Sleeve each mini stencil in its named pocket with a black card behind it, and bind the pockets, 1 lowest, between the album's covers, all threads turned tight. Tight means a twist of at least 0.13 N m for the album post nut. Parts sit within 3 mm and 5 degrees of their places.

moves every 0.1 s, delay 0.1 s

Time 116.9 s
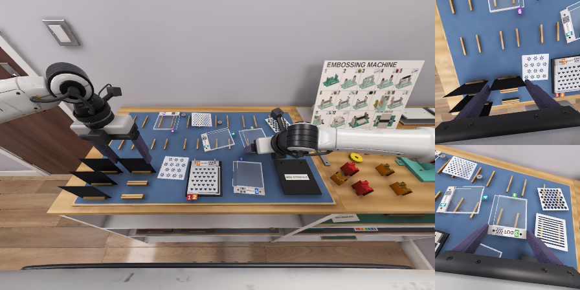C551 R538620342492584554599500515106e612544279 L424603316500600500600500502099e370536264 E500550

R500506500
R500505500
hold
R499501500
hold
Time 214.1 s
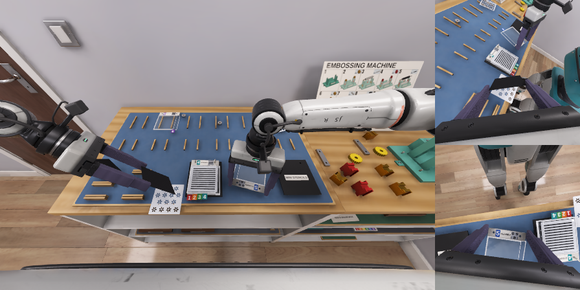C550 R520617299499599485405504531106e593534293 L444596297564577500549460423099e359537235 E500550

R493497506502518498500
R493498506502518498500 L500499500
R493498506502518498500
R493498505502518498500
R493498505502518498500
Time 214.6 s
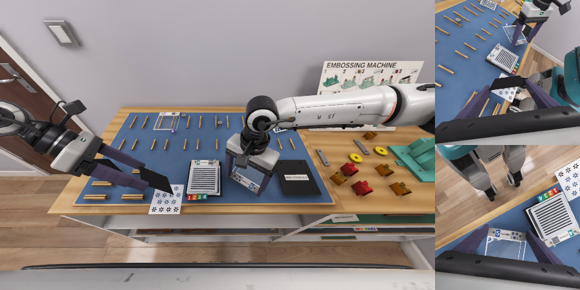C551 R517616302499599489422506562106e590533295 L443596298563577500549460423099e359537235 E500550

R493498506502518498500
R493498506502519499500
R493499506502519499500
R493499505502518499500e491495503
R493498505502518499500
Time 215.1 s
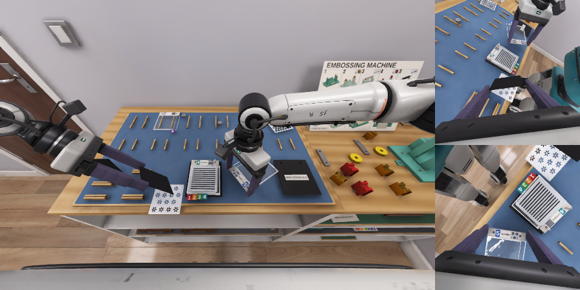C550 R513615305499600493449505586106e586532296 L443595298563577500549460423099e359537235 E500550

R493497505502518499500
R493498506502518499500
R493498506502518499500
R493498506502519500500
R493498505502519500500
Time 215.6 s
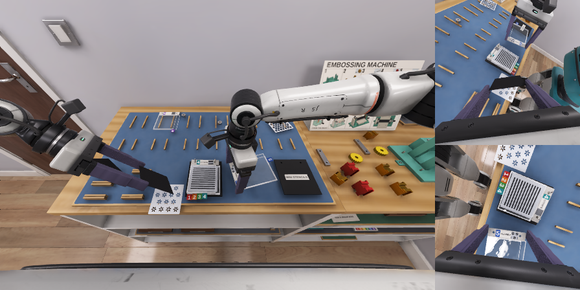C551 R509613308499600497478503598106e582530298 L443595298563577500549460423099e359537235 E500550

R493498505502518500500
R493498506502518500500
R493498506502518500500
R494498505502518500500
R494498505502518500500
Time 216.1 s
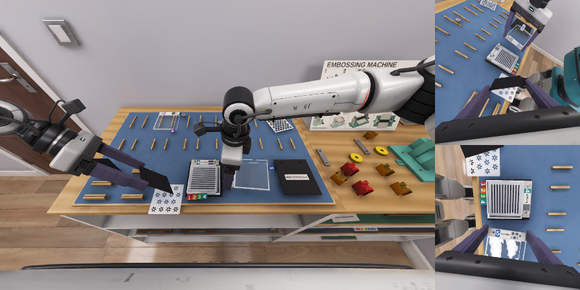C551 R505612311499600501517499598106e579529299 L443595298563577500549460423099e359537235 E500550

R493498506502519501500
R493498506502519501500e491496502
R493498506502518501500e493494501
R493498505502518501500
R493498505502518501500
